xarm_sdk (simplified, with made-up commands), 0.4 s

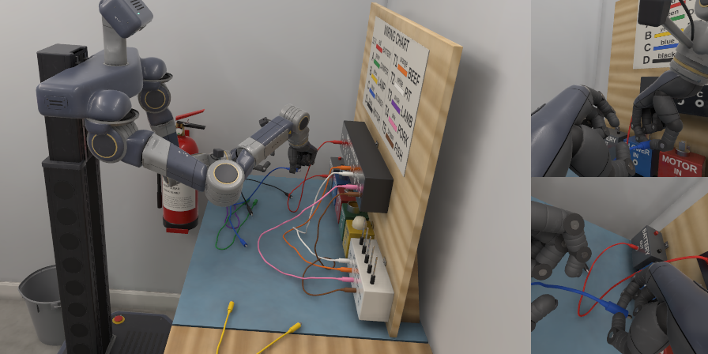R 564 63 160, -1 -3 -100, 38 92 -4, 0, tips 18 36 105, 19 56 108, 7 45 62, -10 42 56, -22 41 51. L 490 72 194, 93 -3 -37, -29 -68 -68, 11, tips 17 -28 107, 18 -66 108, 6 -44 74, -10 -40 66, -22 -40 59. Base. Camera 465 -1362 786, 0 91 -41, 100 3 7
right.set_servo_cartesian([564.0, 62.6, 160.0, -177.9, 0.0, 157.4])
right.set_gripper_position(0)
right.move_thumb(17.8, 36.4, 105.2)
right.move_index(18.5, 56.3, 107.7)
right.move_middle(6.7, 44.9, 62.2)
right.move_ring(-10.0, 41.9, 56.3)
right.move_little(-21.6, 41.3, 51.0)
left.set_servo_cartesian([490.1, 72.4, 193.8, -118.7, -39.4, -72.5])
left.set_gripper_position(101)
left.move_thumb(17.4, -28.4, 106.6)
left.move_index(17.5, -65.7, 107.9)
left.move_middle(6.4, -43.9, 74.2)
left.move_ring(-9.9, -40.4, 65.9)
left.move_little(-21.7, -39.6, 59.0)
base.move(0.0, 0.0, 0.0)

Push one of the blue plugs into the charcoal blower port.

right.set_servo_cartesian([563.8, 62.6, 159.9, -178.0, 0.0, 157.4])
right.set_gripper_position(3)
right.move_thumb(19.7, 51.1, 96.7)
right.move_index(21.8, 41.1, 98.0)
right.move_middle(6.8, 45.0, 62.1)
right.move_ring(-10.5, 41.4, 56.8)
right.move_little(-21.0, 40.5, 51.7)
left.set_servo_cartesian([501.1, 72.5, 187.7, -117.7, -40.6, -72.6])
left.set_gripper_position(97)
left.move_thumb(17.3, -28.7, 106.8)
left.move_middle(6.3, -43.7, 74.8)
left.move_ring(-9.9, -40.4, 66.0)
left.move_little(-21.6, -39.6, 59.1)
base.move(0.1, 0.0, 0.0)
